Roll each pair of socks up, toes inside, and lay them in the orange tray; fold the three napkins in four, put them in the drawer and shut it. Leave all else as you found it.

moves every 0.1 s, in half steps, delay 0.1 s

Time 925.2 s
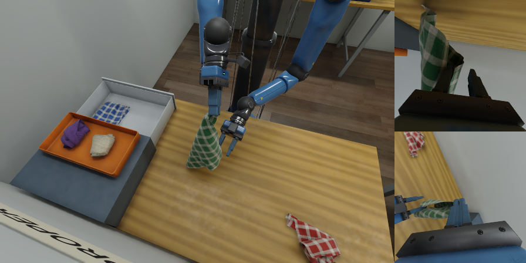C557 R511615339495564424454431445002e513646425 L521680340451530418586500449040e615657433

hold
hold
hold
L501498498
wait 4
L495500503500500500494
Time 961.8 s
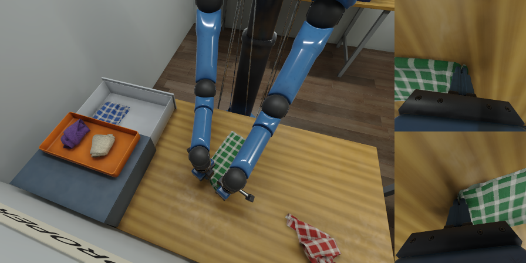C557 R505719329511599503568490573003e506658407 L523719310491599508431500427002e572647371

R503498505 L505498506
R504492507498500501500 L505492506499500502500
R504482507 L506482508497500503500
R506474508495500503500 L507474510497498503500
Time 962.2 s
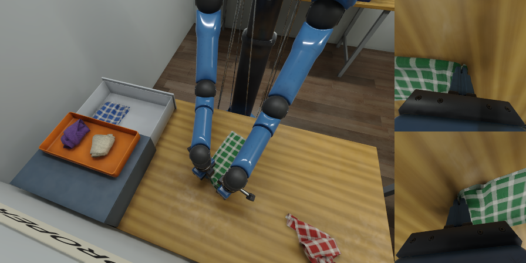C557 R505718330510599502568491573003e506659409 L524718311490599508431499427002e573649372

R509468513493498502500 L509468513497498503500
R512464516493498502500 L512464516496500505500
R513460518493498504500 L515462519494500507500
R515458521490498505500 L518460524494498507500
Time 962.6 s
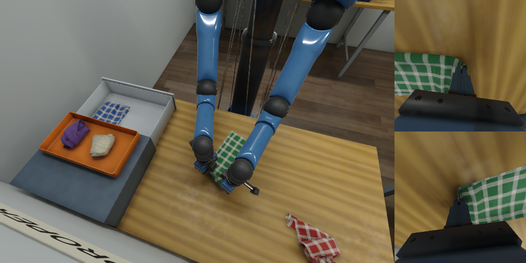C557 R507711333509600497567496574003e508663413 L526711314487599504432494427002e577656378

R518458526488498505500 L521458529491498508500
R521460529486498506500 L524460532491498510500
R524464532486496506500 L527462535491498510500
R527466537486496506500 L528466539491498510500
